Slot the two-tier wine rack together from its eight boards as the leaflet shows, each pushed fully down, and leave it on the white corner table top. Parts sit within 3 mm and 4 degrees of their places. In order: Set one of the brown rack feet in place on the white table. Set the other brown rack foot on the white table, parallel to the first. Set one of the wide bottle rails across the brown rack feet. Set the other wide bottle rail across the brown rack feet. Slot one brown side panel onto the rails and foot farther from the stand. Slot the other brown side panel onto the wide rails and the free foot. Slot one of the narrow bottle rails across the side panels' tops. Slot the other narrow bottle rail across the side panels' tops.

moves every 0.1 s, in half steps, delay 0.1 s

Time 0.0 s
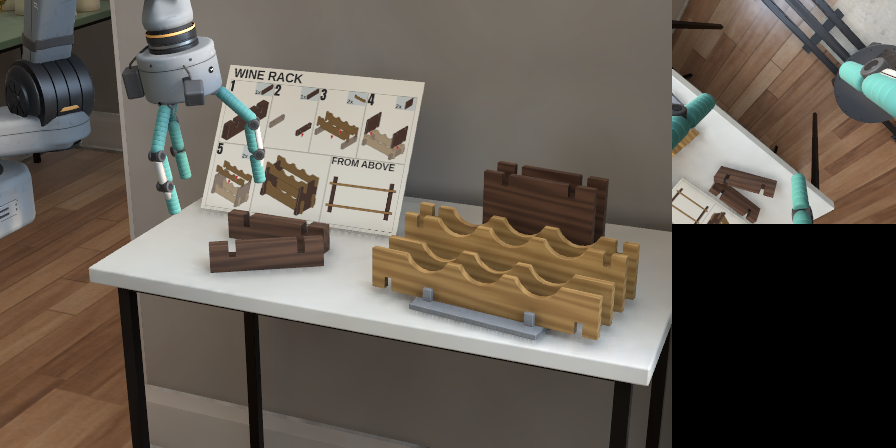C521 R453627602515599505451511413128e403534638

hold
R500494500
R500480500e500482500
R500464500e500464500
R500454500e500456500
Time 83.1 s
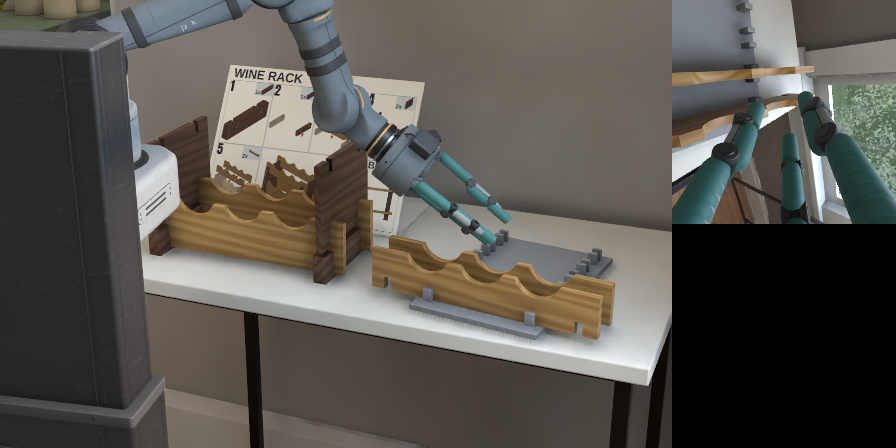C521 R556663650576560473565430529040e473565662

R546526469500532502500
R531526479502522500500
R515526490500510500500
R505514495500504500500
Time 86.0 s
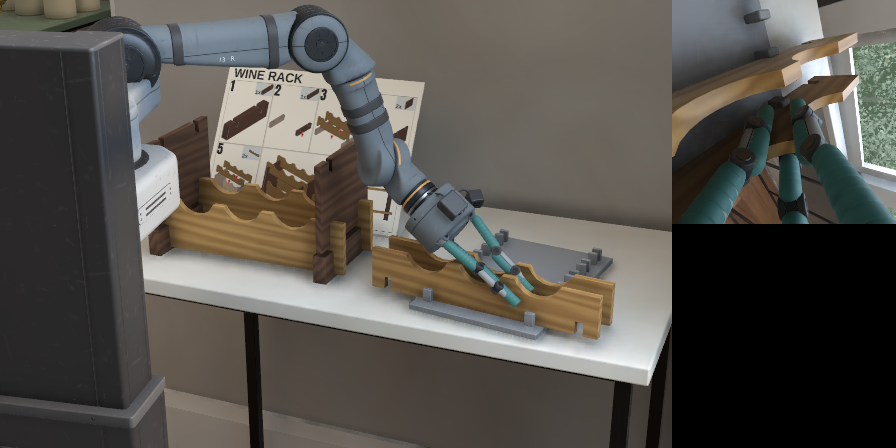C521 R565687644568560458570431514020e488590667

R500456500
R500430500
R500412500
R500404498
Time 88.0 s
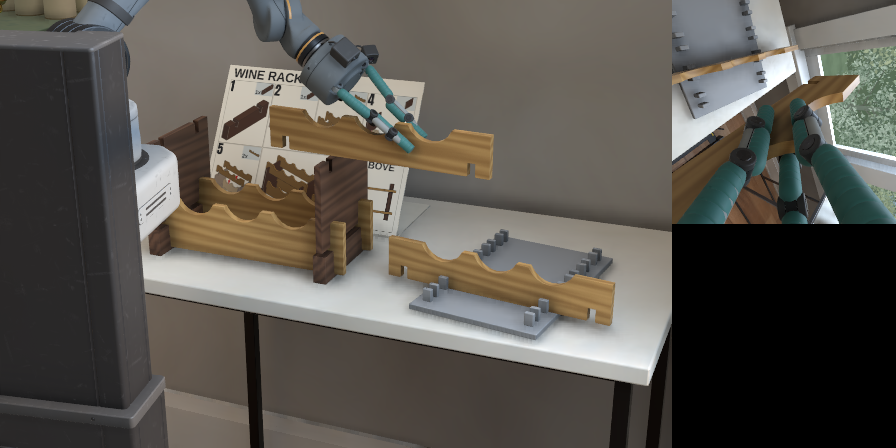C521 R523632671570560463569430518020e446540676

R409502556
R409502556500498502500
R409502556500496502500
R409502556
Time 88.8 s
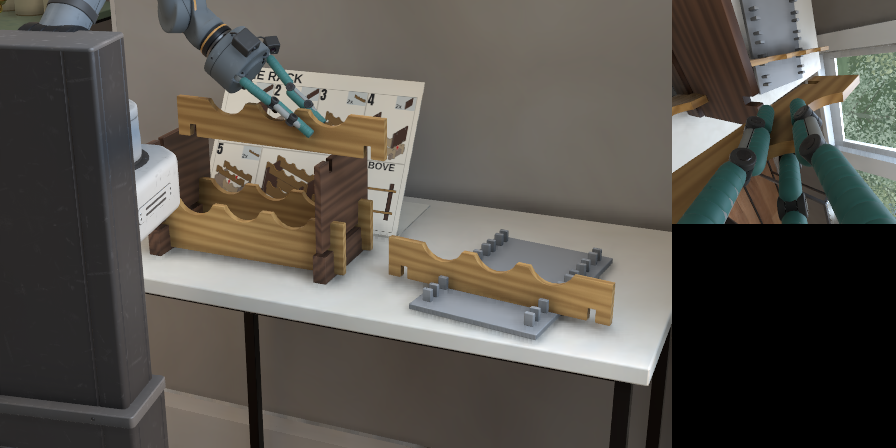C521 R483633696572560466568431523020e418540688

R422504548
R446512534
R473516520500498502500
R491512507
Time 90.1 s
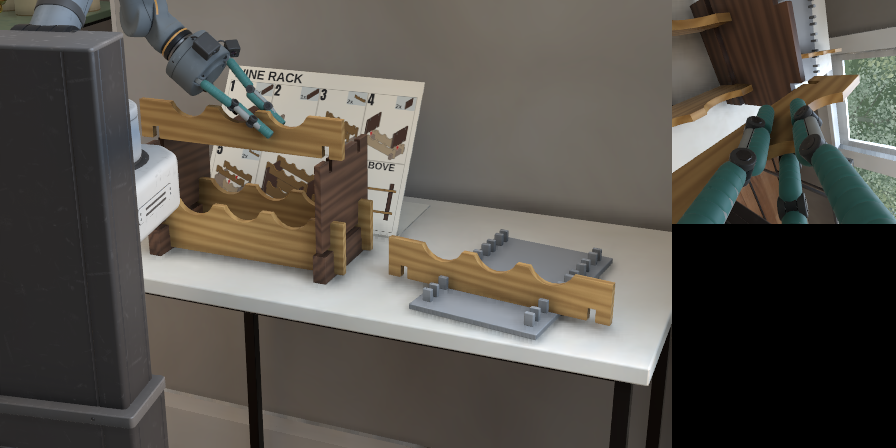C521 R468637705573560468568431524020e406545694

R498510500
R498510500
R500510500
R500510500
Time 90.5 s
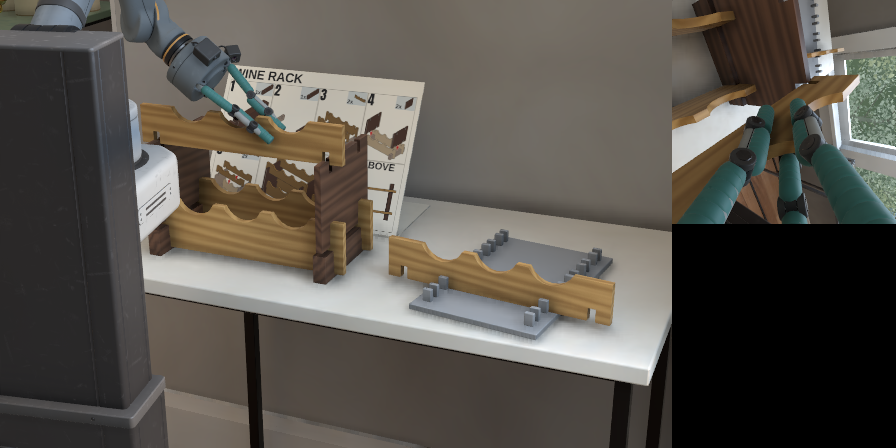C521 R468639705573560468568431524020e406547696

R500510500
R500510500
R500512500
R500512500
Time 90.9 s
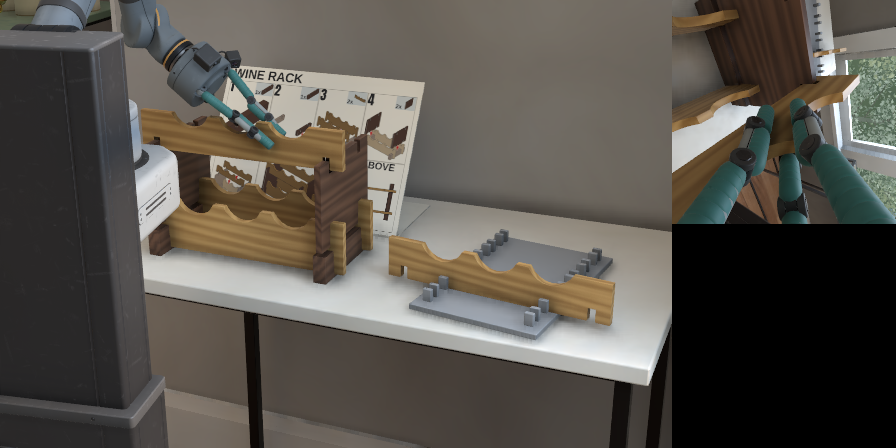C521 R468641705573560468568431524020e407548697

R500510500
R500510500
R500510500
R500510500
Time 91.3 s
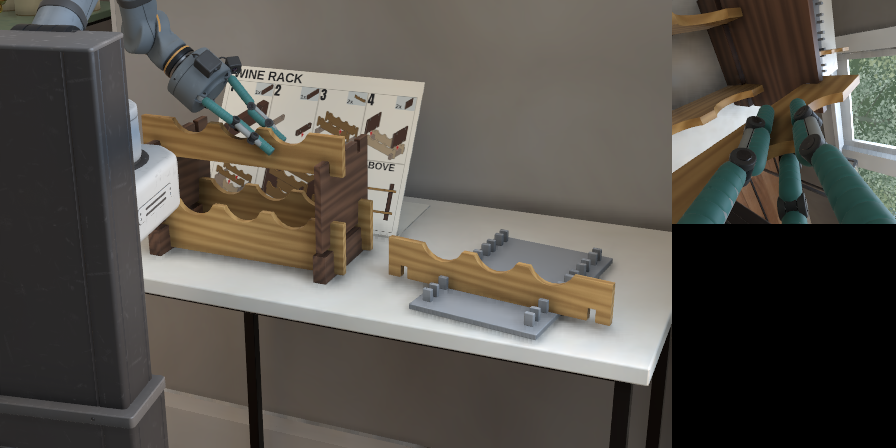C521 R468644705573560468568431524020e407550698

R500510500
R500510500
R500510500
R500510500
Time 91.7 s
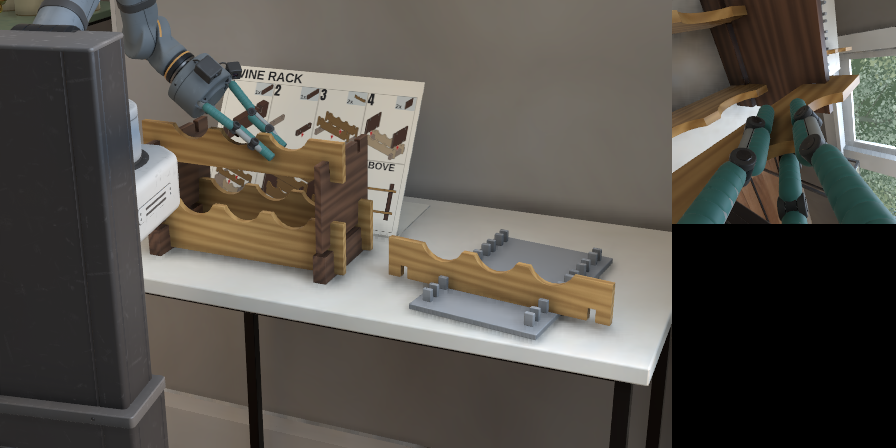C521 R468646705573560468568431524020e407552699

R500510500e498514502
R500508500e495512497
Re500504500
R500506500
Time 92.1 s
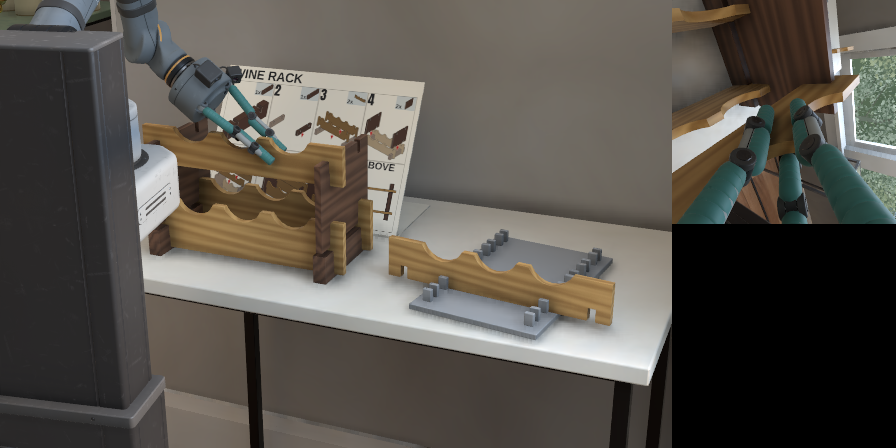C521 R468648705573560468568431524020e407553699

hold
R500500500
hold
hold
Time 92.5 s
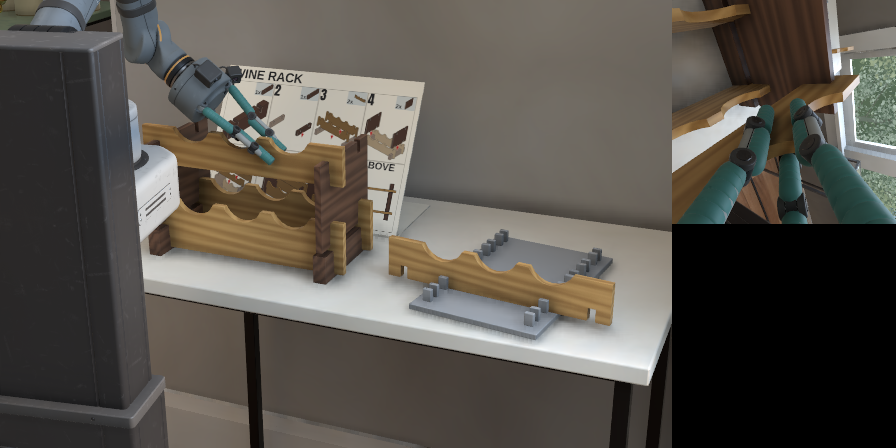C521 R468648705573560468568431524020e407553699

hold
hold
R500500500500500500520
hold
hold
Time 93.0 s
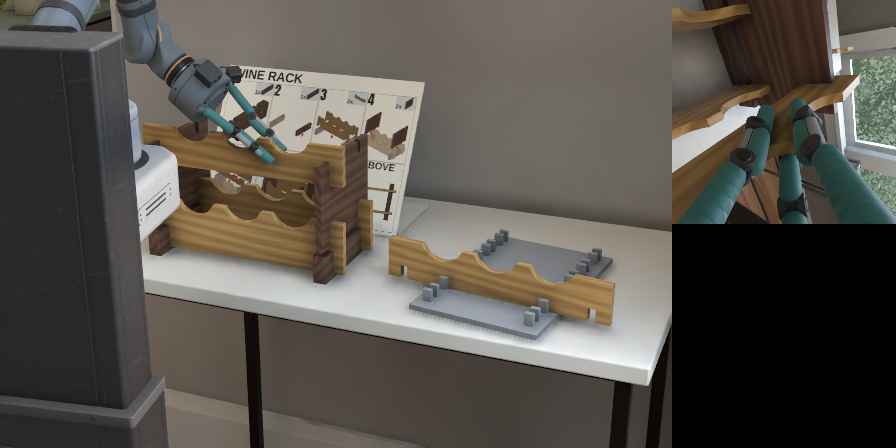C521 R468648705573560468568431524022e407553699

hold
hold
hold
R500492500
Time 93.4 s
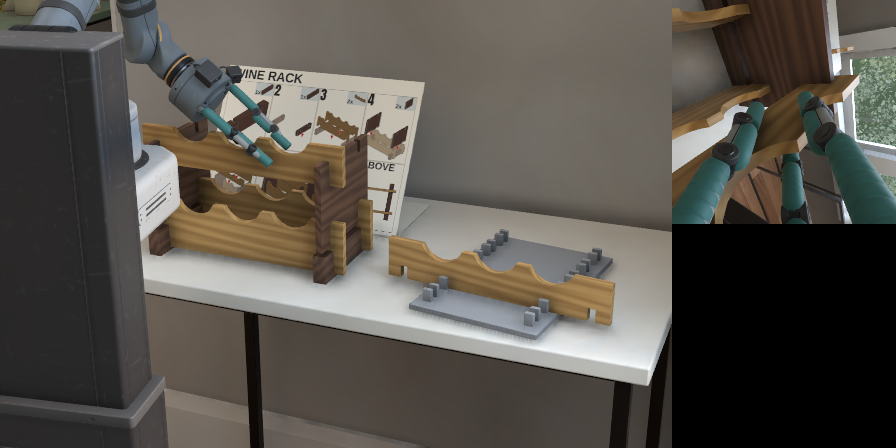C521 R468648705573560468568431524040e407553699

R500472500
R500446500
R500422500
R500408500
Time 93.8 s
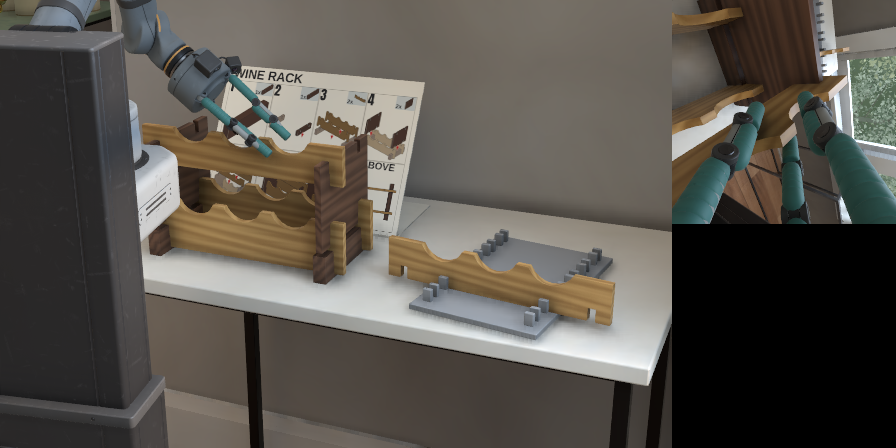C521 R468642705573560468568431524040e406549696

R502404500
R513412494
R538430482
R564464470498504498500
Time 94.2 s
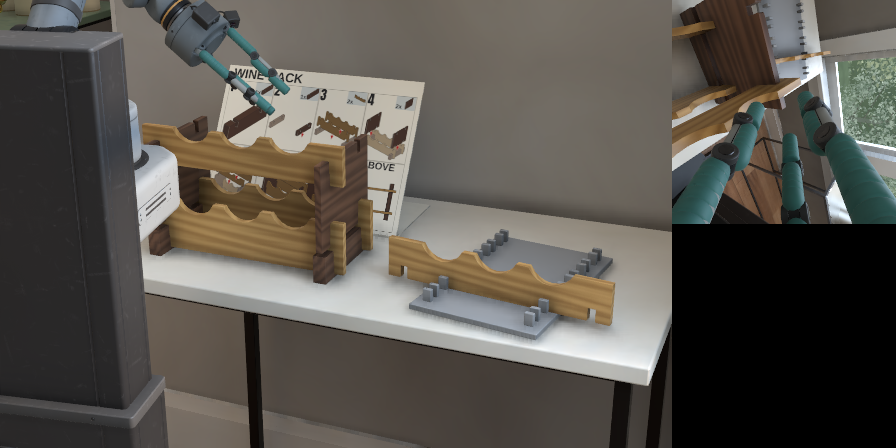C521 R469622705573561468568431524040e405537686

R581506462
R589534460500504498500
R589544459500504498500
R589546457500504498500
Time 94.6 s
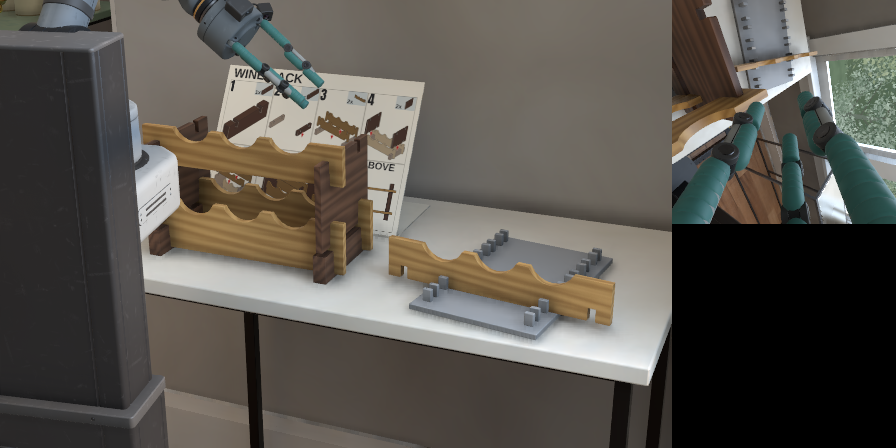C521 R485620697572560466568431523040e415535683

R591546456
R591546458500502500500
R589546459500502500500
R589546459502502500500
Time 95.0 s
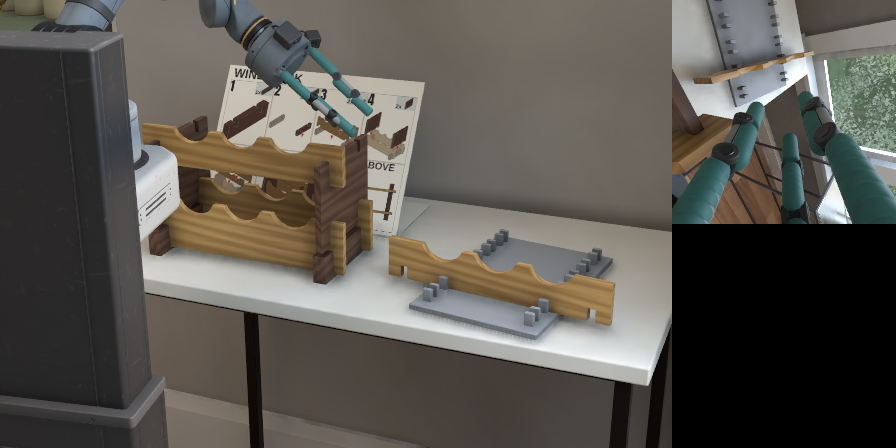C521 R505630688572559463569430522040e431540685

R589546459502502500500
R589544460502502500500e575538491
R591546458502502500500e573546485
R589546459502502498500e575544485
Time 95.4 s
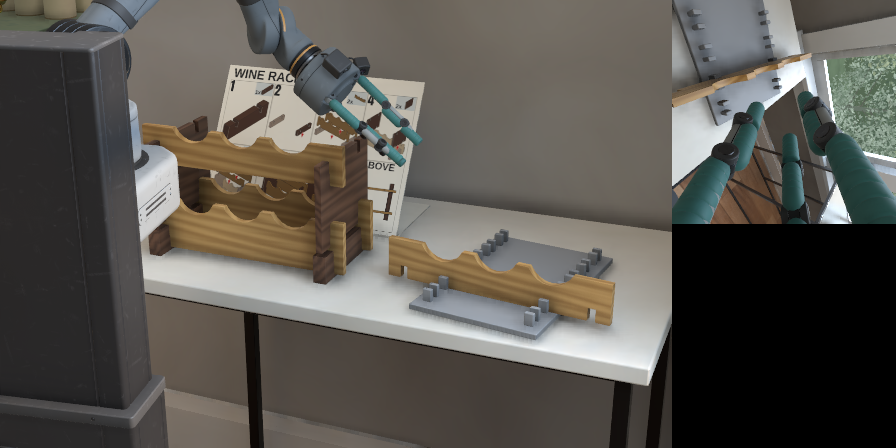C521 R525640678571559461569430520040e448547684

R589544459500502498500e577542485
R591546460500502500500e574546481
R591546458502502500500e578550478
R589544459502502498500e573550477
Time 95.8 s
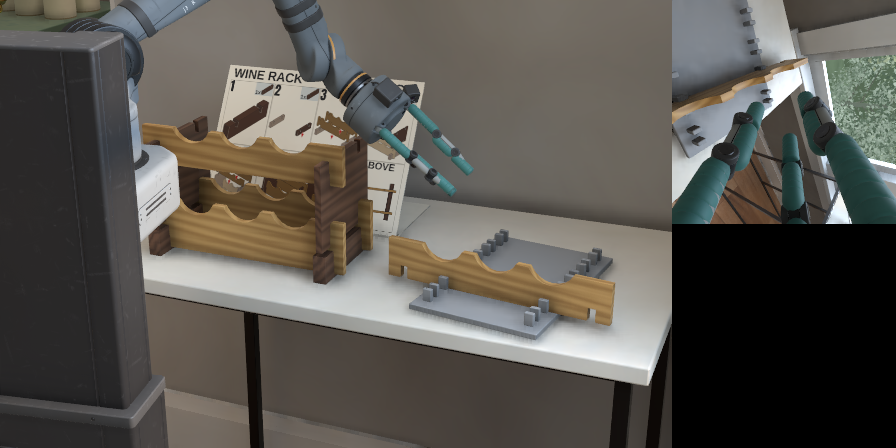C521 R544650669570559459569430518040e465558681

R589546460
R587548463502500500500
R582552464502502500500
R563550473
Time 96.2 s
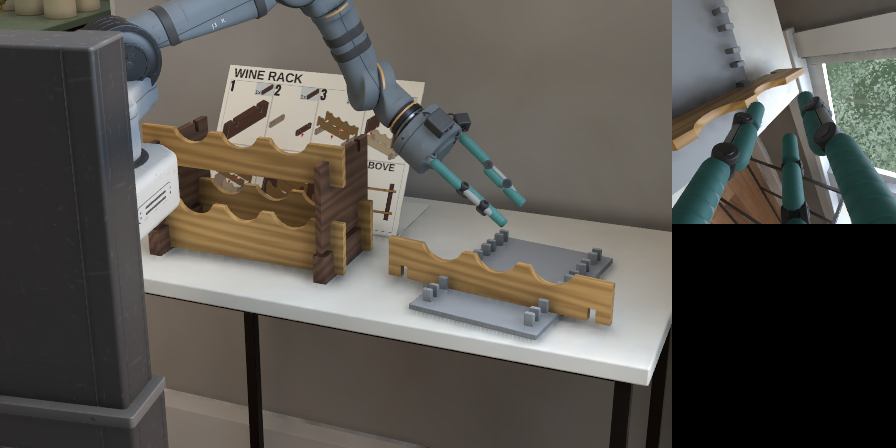C521 R564660660569559457570430516040e481569676

R532548487
R510536499
R500518502
hold
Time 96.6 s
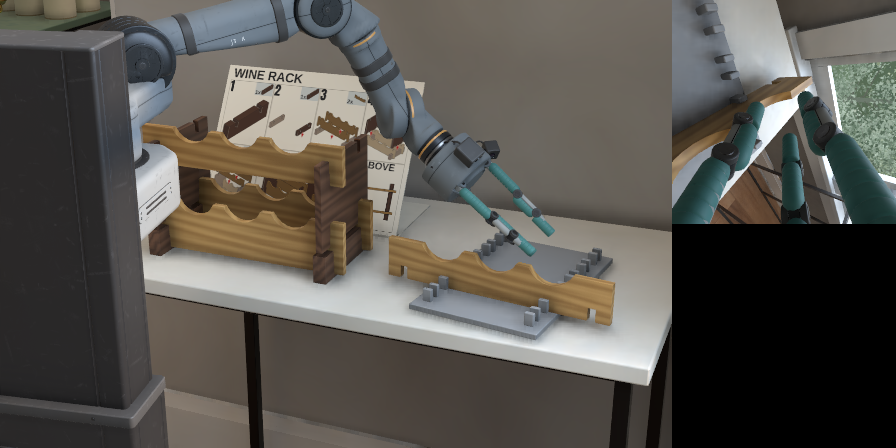C521 R572670655568559457570430515040e489579673

hold
R500500500500500500500
R500500502
hold
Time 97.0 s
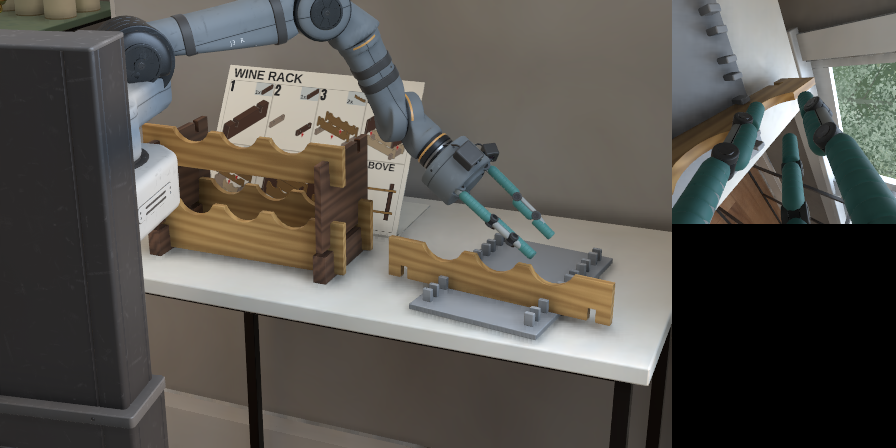C521 R572670655569559457569430515040e489580673

R500506500
R500518498
R500530500
R500538500
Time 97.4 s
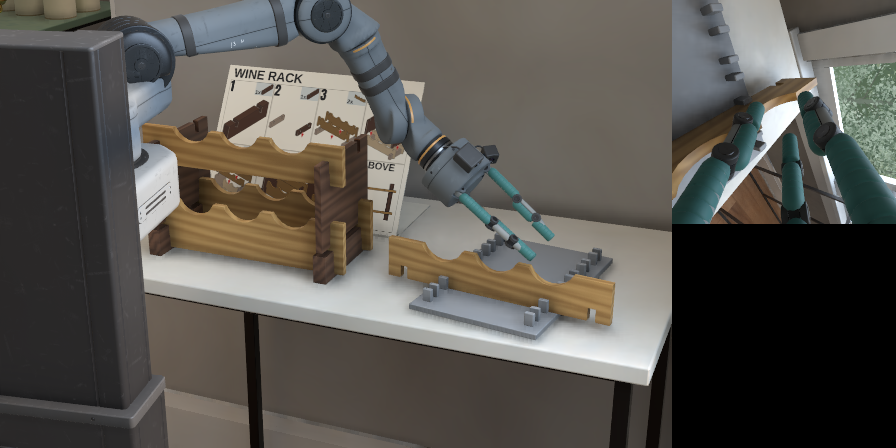C521 R572672655569559457569430515040e490581673

R500542500
R500546500
R500542502
R500536502
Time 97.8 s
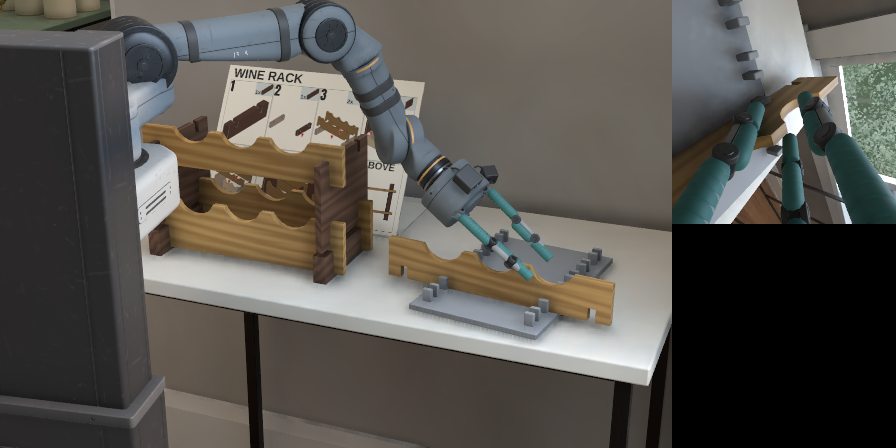C521 R572681655569559457570430515040e491589674

R500524502
R498512500
hold
hold
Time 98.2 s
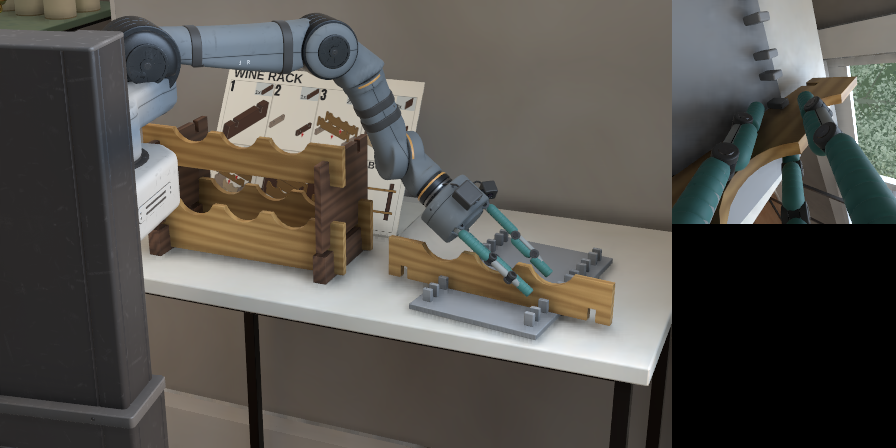C521 R572687656569558457569430515040e491595674

R500500500500500500460
hold
hold
hold
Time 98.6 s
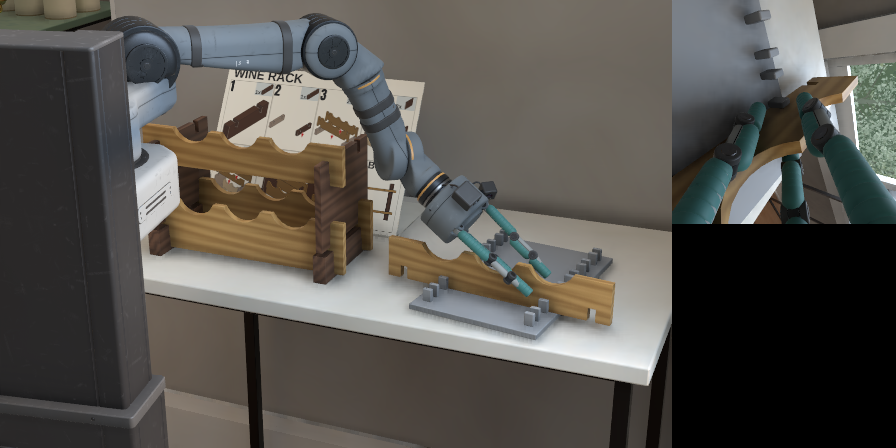C521 R572687656569558457569430515034e491595674

hold
hold
hold
hold
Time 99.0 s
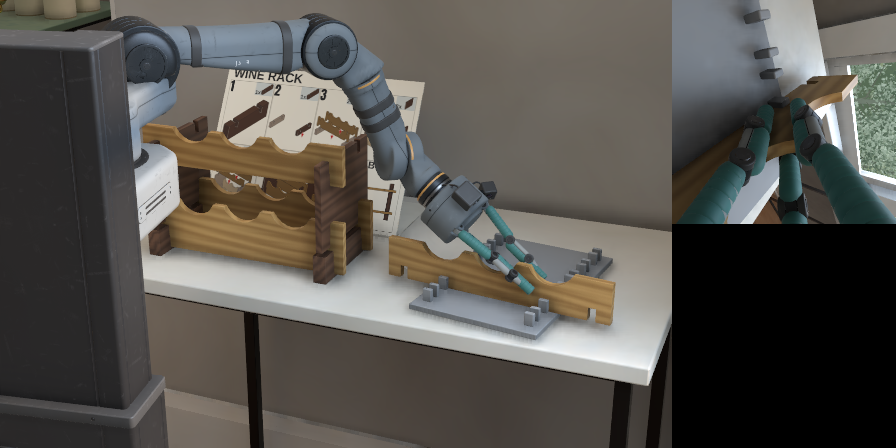C521 R572687656569558457569430515021e491595674

hold
hold
R502490500
R500470500
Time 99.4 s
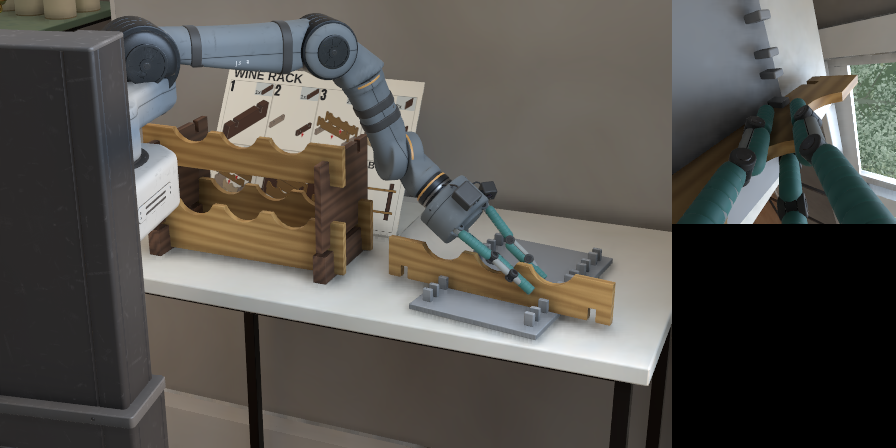C521 R572687656569558457569430515020e491595674

R500444500
R500420502
R500406500
R500400498
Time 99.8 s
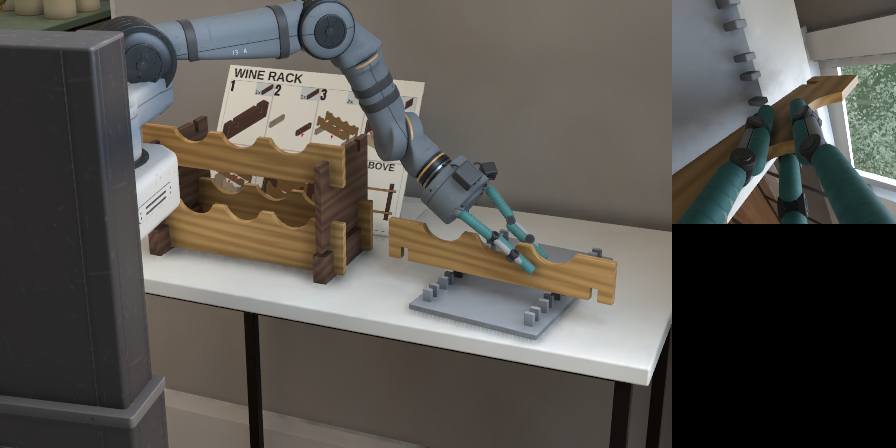C521 R572676656569558458569429516020e490584674

R500400498
R500400498
R500400500
R498400502
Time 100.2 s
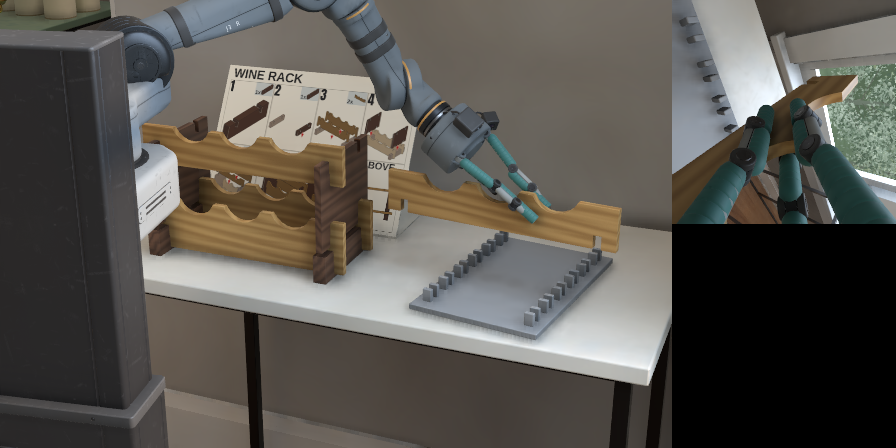C521 R572654656569559458569429516020e486566672

R484408513
R460426532500500500500
R437450554500498500500
R421476566498498500500
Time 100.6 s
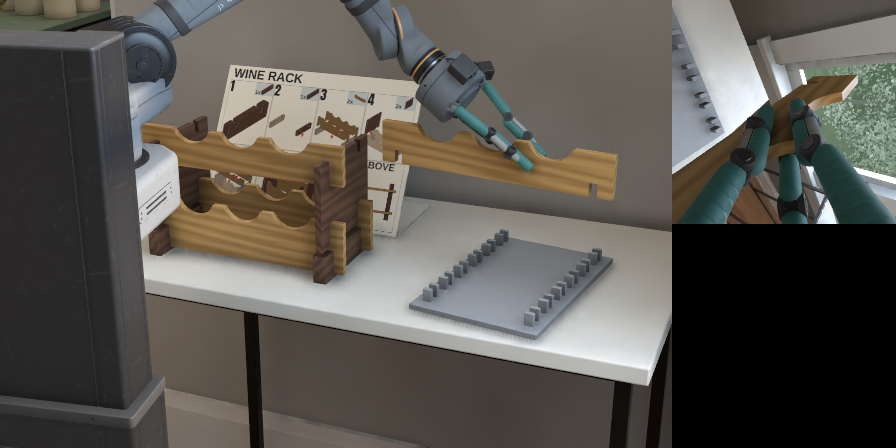C521 R568635659569559458569429515020e478552671

R415494569498498500500
R415502569498498500500
R415502569500498502500
R416502571500496502500
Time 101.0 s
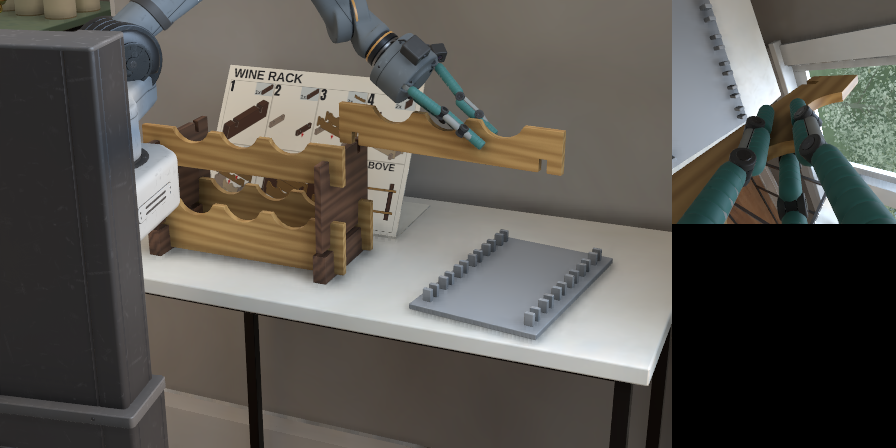C521 R551632674571558460568429518020e464548679

R414502571
R415500569498498500500
R415500569498496500500
R415502569500496502500
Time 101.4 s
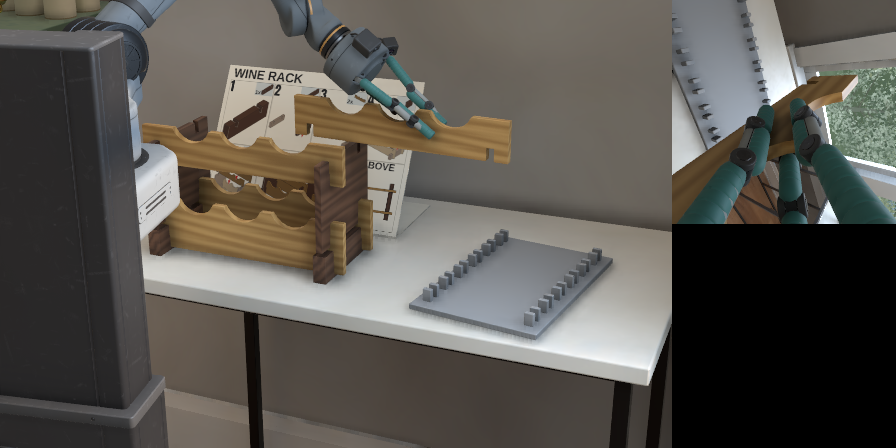C521 R532632689572558461568429520020e451547688

R416502571
R416502571500498500500
R416502571500496500500
R416500571500496502500
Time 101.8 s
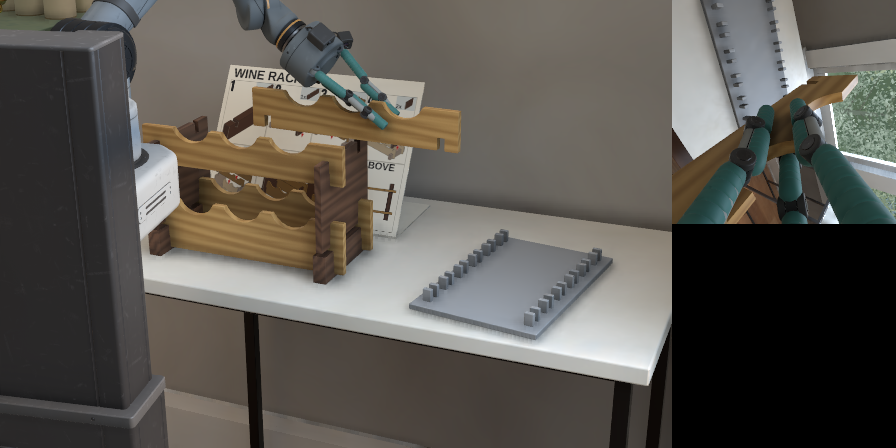C521 R514633705572558463568430521020e438549696

R415500569500496502500
R417502569500496500500
R419502569500496500500
R421500566500496500500
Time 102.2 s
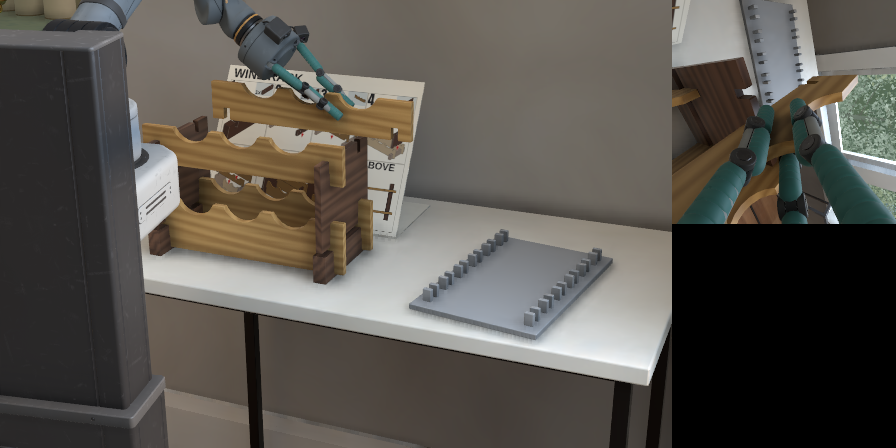C521 R495633720573559465567430523020e426553703

R433504554500496500500
R457514537
R481518519
R495510507
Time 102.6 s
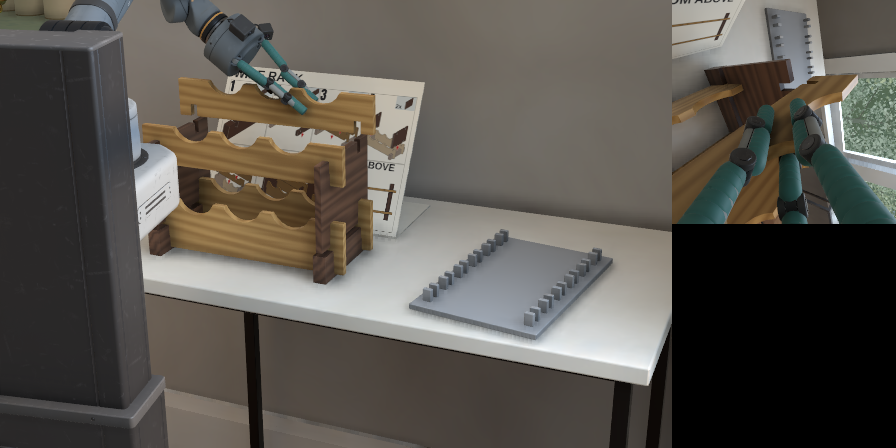C521 R481634732574558466566430525020e417559708

hold
hold
hold
R500500500500500502500
